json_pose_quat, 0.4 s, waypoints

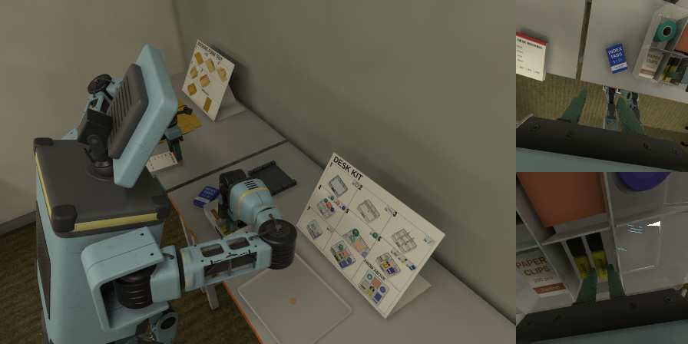R 383 -4 35, -16 0 -99, 0 -100 0, 19. L 326 261 232, 0 -1 -100, 0 -100 1, 54. Base. Camera 65 -810 1012, 37 67 -65, 85 -52 -6
{"right": {"position": [0.383, -0.004, 0.035], "rotation": [0.002, 0.997, 0.001, -0.080], "gripper": 0.019}, "left": {"position": [0.326, 0.261, 0.232], "rotation": [0.003, 1.000, 0.000, -0.002], "gripper": 0.054}, "base": [0.000, 0.000, 0.000]}

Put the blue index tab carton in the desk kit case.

{"right": {"position": [0.382, -0.008, 0.087], "rotation": [0.002, 0.997, 0.001, -0.081]}, "left": {"position": [0.353, 0.253, 0.198], "rotation": [0.000, 0.997, 0.080, -0.004], "gripper": 0.084}}
